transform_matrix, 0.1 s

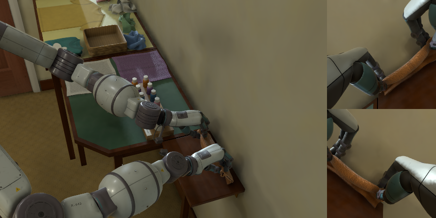R 885 -423 82, 55 0 -84, 83 14 54, 1, tips 21 43 154, 30 65 156, 6 64 155. L 885 -244 77, 54 0 -84, -84 14 -53, 2, tips 22 -43 154, 29 -66 155, 5 -66 156. Base. Camera 379 -1128 1134, 26 68 -68, 94 -33 3
right matrix: -0.116 0.827 0.550 0.885 0.990 0.140 -0.002 -0.423 -0.078 0.544 -0.835 0.082; gripper: 0.001; thumb: 0.021 0.043 0.154; index: 0.030 0.065 0.156; middle: 0.006 0.064 0.155
left matrix: -0.117 -0.835 0.537 0.885 -0.991 0.136 -0.005 -0.244 -0.069 -0.532 -0.844 0.077; gripper: 0.002; thumb: 0.022 -0.043 0.154; index: 0.029 -0.066 0.155; middle: 0.005 -0.066 0.156
base: 0.000 0.000 0.000

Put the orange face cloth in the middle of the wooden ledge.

right matrix: -0.119 0.854 0.507 0.873 0.990 0.139 -0.001 -0.424 -0.072 0.502 -0.862 0.074; gripper: 0.000; thumb: 0.024 0.065 0.147; index: 0.029 0.050 0.149; middle: 0.006 0.058 0.152
left matrix: -0.120 -0.859 0.497 0.872 -0.991 0.135 -0.007 -0.244 -0.061 -0.493 -0.868 0.069; gripper: 0.000; thumb: 0.023 -0.064 0.147; index: 0.029 -0.053 0.150; middle: 0.006 -0.056 0.151
